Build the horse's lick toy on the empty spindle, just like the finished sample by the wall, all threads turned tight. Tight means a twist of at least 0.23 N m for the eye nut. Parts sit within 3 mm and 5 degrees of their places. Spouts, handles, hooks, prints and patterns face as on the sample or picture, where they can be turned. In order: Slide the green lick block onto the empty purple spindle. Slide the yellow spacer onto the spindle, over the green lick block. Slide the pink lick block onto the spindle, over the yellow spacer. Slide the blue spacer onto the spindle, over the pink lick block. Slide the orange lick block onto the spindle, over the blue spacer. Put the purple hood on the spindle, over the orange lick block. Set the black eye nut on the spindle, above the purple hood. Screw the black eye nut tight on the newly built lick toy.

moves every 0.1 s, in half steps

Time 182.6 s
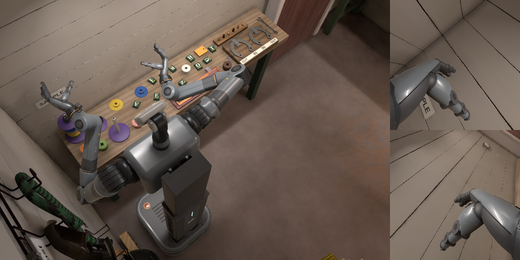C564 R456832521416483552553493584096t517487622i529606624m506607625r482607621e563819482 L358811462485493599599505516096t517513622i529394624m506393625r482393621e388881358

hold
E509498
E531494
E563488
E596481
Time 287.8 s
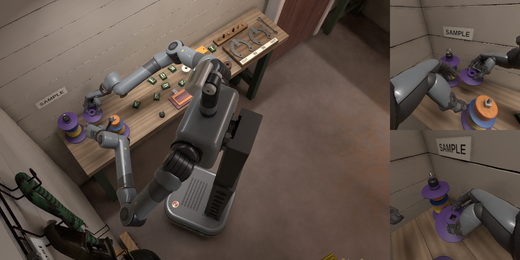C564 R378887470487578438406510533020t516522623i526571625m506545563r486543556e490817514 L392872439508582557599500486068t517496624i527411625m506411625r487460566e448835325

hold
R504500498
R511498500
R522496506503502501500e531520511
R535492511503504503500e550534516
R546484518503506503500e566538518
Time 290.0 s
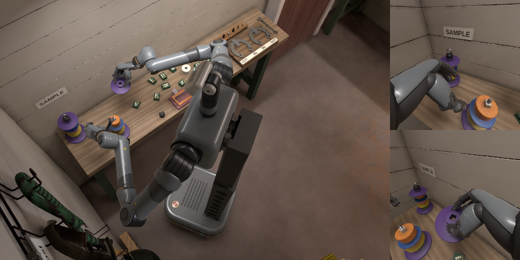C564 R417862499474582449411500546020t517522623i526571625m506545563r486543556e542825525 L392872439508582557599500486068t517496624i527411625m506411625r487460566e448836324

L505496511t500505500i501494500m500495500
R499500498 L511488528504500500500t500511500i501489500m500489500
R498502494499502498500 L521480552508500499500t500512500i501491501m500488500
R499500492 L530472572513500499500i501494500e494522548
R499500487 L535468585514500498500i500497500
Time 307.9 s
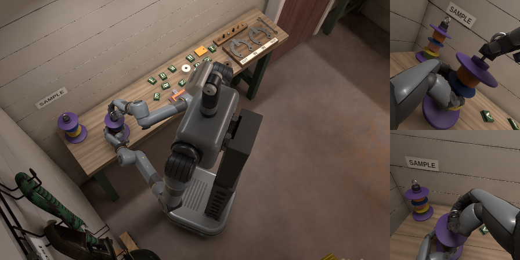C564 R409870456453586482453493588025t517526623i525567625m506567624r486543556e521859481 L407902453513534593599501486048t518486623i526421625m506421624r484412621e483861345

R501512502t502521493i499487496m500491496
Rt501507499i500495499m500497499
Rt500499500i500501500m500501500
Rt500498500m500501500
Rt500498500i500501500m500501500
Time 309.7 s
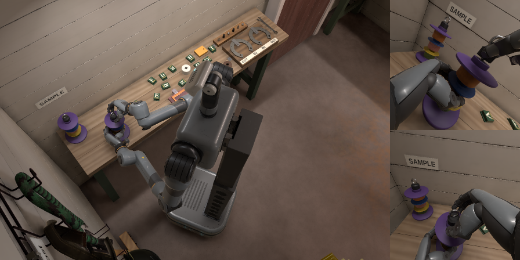C564 R410872456453586481453494588047t517515623i526578625m506578625r487540566e521859481 L407902453513534593599501486048t517486623i526422625m506421624r484412621e483861345

R491492504495498472500e455490495
R490492502494496466500e441482503
R490492502494496464500e434476514
R493490503494496464500e434470519
R493490503494496464500e436466518
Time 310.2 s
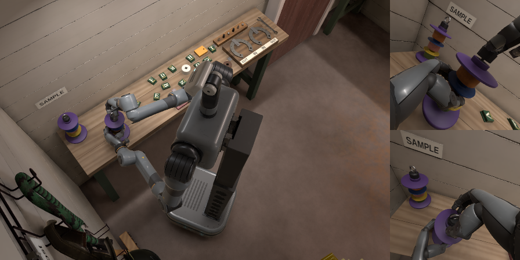C564 R409870456481595476452512587047t517515623i526578625m506578625r487540566e507854482 L407902453513534593599501486048t517486623i526422625m506421624r484412621e483861345

R492492506494494464500e440464516
R492494506494494466500e443462515
R493498505494496466500e445460514
R493502505495496467500e451462512
R495504504496498480500e470476506
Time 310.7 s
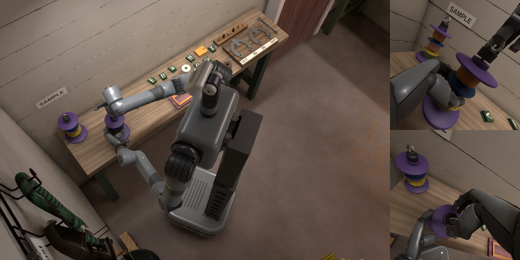C564 R408869457510595471455530584047t517515623i526578625m506578625r487540566e492844486 L407902453513534593599501486048t517486623i526422625m506421624r484412621e483861345

hold
R501502502499500498500
hold
R494500502
R479500507
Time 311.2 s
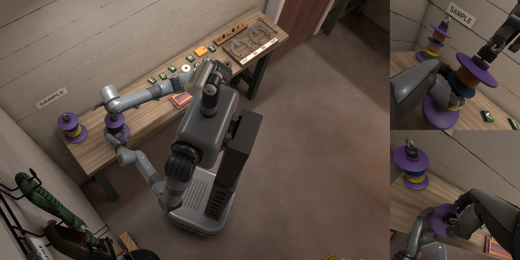C564 R408869457516594470456534583047t517515623i526578625m506578625r487540566e490842486 L407902453513534593599501486048t517486623i526422625m506421624r484412621e483861345

R465498515
R464500523
R473500529
R489500535t500503500
R503502538t499504500
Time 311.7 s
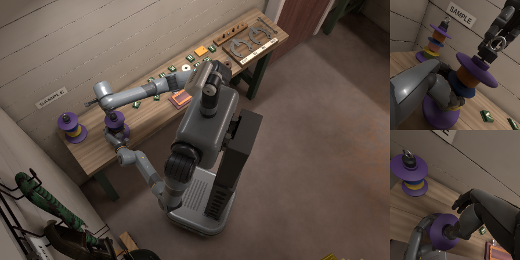C564 R401869462517594470456534583050t518512624i526578625m506578625r487540566e486839487 L407902453513533593599501486048t517486623i526422625m506421624r484412621e483861346

R518502534t498504500
R530502525t497502500
R533502506t499500500
R531502491t500499500
R521500478
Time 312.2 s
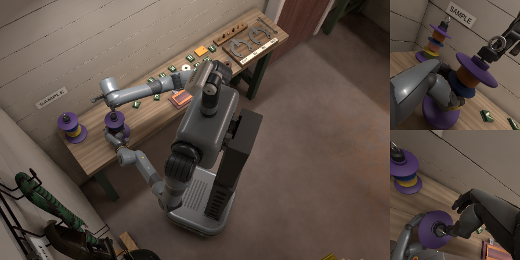C564 R408869467516594470456534583043t517519623i526578625m506578625r487540566e492842490 L407902454513534593599501486048t517486623i526422625m506421624r484412621e483861345

R510502468500498500500t499496500 L500512500
R497502462t499494501
R482502466t500493501e479490487
R469502478
R463502494t502497500
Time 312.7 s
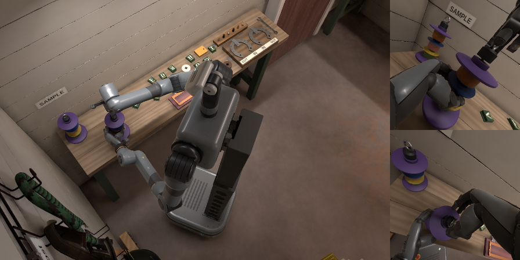C564 R406869459516594470456534583050t515512624i526578625m506578625r487540566e490842487 L407902454513534593599501486048t517486623i526422625m506421624r484412621e483861346

R466502512
R474500526t501502500
R488500533t500503500
R502502536
R517502530
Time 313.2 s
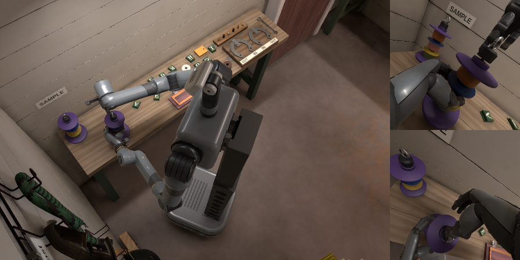C564 R401869464516594470456534583048t517514624i526578625m506578625r487540566e487839488 L407902454513534593599501486048t517486623i526422625m506421624r484412621e483861346

R528502521
R533502506
R532502493
R526502479t496499499
R512502467t497496500
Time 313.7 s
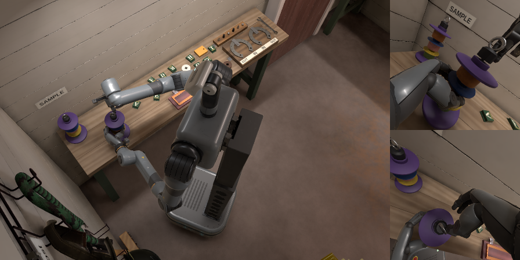C564 R409869465516594470456534583042t518520624i526578625m506578625r487540566e493843490 L407902454513534593599501486048t517486623i526422625m506421624r484412621e483861345

R495502463
R480502467t500494500
R469500478
R464500491t502497500
R465502510t503500500
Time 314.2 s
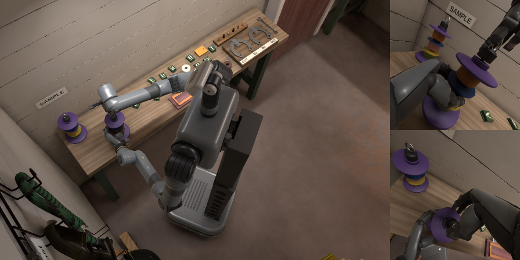C564 R404869459516594470456534583051t515511623i526578625m506578625r487540566e488841486 L407902454513533593599501486048t517486623i526422625m506421624r484412621e483861346

R472502527t503502500
R489500535t501503500e499490518 Li498526494m500515497r500506500
R504500535e510498524
R519502529
R527502519
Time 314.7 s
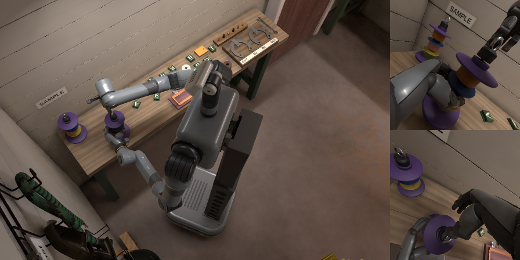C564 R403869466516594470456534583047t518515623i526578625m506578625r487540566e489840490 L407902454513533593599501486048t517486623i526422625m506421625r484412621e483861345

R530502505t499501500
R531502491
R525502477t496498500
R512502467
R495502463t497493501 L500512500
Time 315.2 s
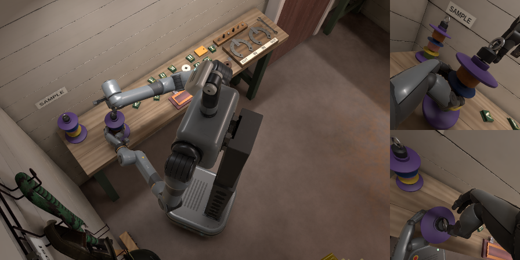C564 R409870465516594470456534583042t516520623i526578625m506578625r487540566e493843490 L407902454513534593599501486048t517486623i526422625m506421625r484412621e483861345

R480502467
R467500479t501494501 L499512498
R463500494t503497500
R466502512 L500512500499498498500
R476502525t503503500
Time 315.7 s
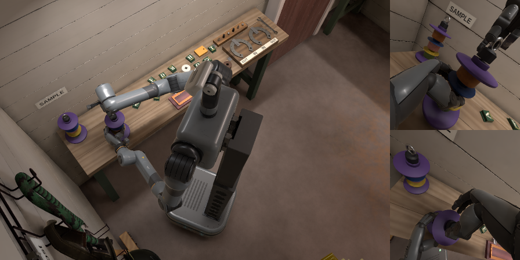C564 R403870459516594470456534583051t515511624i526578625m506578625r487540566e487840486 L407902454513533593599501486048t517486623i526422625m506421625r484412621e483861346

R490500532t501503500
R504502535t500503500 Lr499505500
R518502527
R528502521
R532502504t499501500e524512516
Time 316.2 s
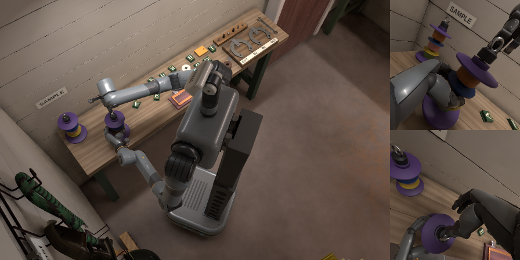C564 R404870467516594470456534583046t519516624i526578625m506578625r487540566e490841490 L407902454513533593599500486048t517486623i526422625m506421625r484412621e483861346

R531502491
R523502477t497498500
R512502467t497496500
R495502463t497493500 Li498526494r499505500
R480502467 Li498526494r499505500
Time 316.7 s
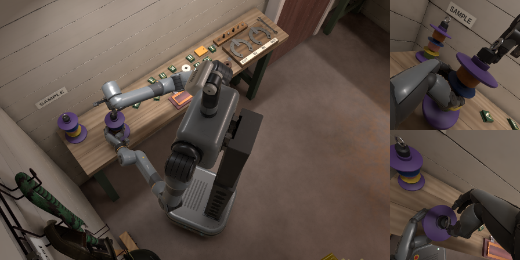C564 R409870462516594470456534583044t514518623i526578625m506578625r487540566e492843489 L407902454513533593599500486048t517486623i526422625m506421625r484412621e483861346

R467502479t501495500 Lr499505500
R463502494t503497500 Lr499506500
R466500512t503500500 L499512498r499506500
R475502523t502502500 Lr499505500
R486500519t501503500 Lr499505500
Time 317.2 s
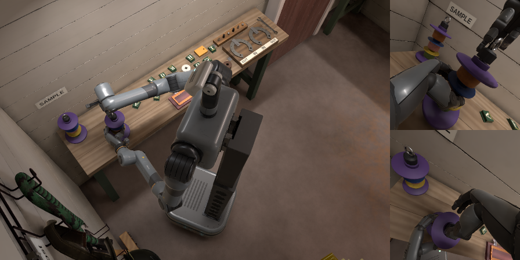C564 R401870461516594470456534583050t516512623i526578625m506578625r487540566e487840486 L407902454513533593599500486048t517486623i526422625m506421625r484412621e483861346

Lr499505500
Rt500502500 Lr499505500
R500502500 Lr499505500
R500502504t500501500 Lr499505500
R502498516 Lr499505500
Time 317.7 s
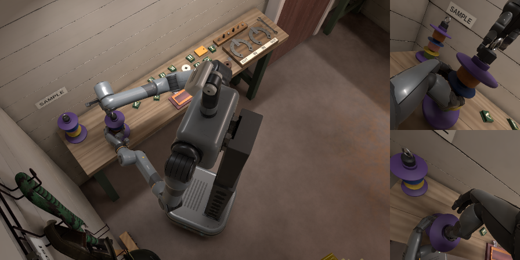C564 R401870462516594470456534583047t517515623i526578625m506578625r487540566e487839487 L407902454513533593599500486048t517486623i526422625m506421625r484412621e483861346

R507496527 Lr499505500
R518498527 Lr499505500
R525500518 Lr499505500
R530502505 L500512500i498526494r499505500
R532502493t496499500 Li498526494r499505500
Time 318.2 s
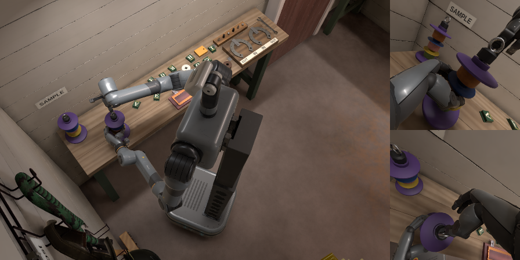C564 R406869467516594470456534583044t520518623i526578625m506578625r487540566e491842490 L407902454513533593599500486048t517486623i526422625m506421625r484412621e483861346

R524502479t495497500 Li498526494r499505500
R510502468 Li498526494r499505500
R494500466t498494501e488496488 Li498526494r499505500
R481502469t500494501e479490487 Lr499505500
R470502480e475486487 Lr499505500
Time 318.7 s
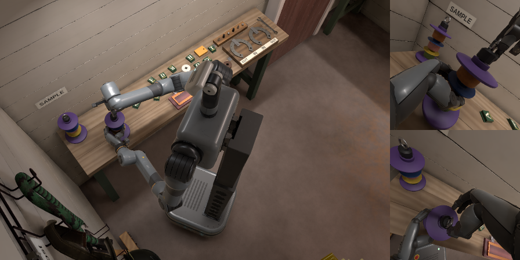C564 R408869461516594470456534583047t513515624i526578625m506578625r487540566e491842488 L407902454513533593599500486048t517486623i526422625m506421625r484412621e483861346

R465502493t502498500 L499512498r499505500
R467500509t503501500 Lr499505500
R475502523t503503500 Lr499505500
R487502531t502503500 Lr499505500
R500502532t501503500 Lr499505500
